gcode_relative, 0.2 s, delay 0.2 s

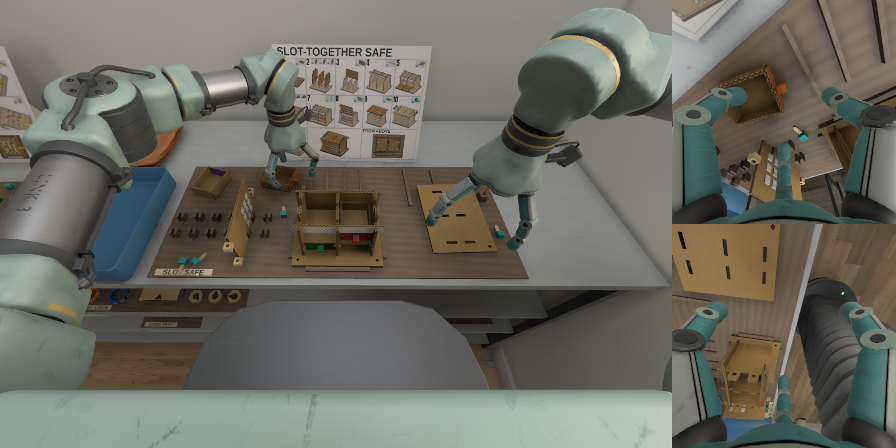R 378 -240 197, 0 0 -100, -94 35 0, 134, tips 0 -75 147, 65 37 147, -65 37 147. L 612 117 76, 0 2 -100, -6 -100 -2, 94, tips 0 55 147, 47 -27 146, -47 -27 146. Base. Head 0 54. Camera 100 -2 560, 58 0 -82, 0 -100 0

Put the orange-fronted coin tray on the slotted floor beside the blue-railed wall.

T1 G91 G1 X13.2 Y-28.2 Z-0.1 A0.2 B-0.1 C-2.8 S134.0
T2 G91 G1 X0.7 Y-0.6 Z-0.3 A-0.2 B0.0 C-0.3 S93.8
